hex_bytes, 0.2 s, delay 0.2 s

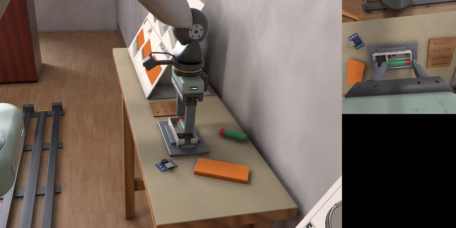R 50 448 806, 0 100 0, -21 0 98, 70. Camera 490, 2 47 88, 100 -4 0

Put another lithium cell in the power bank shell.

70279C7D87E47495C54A6
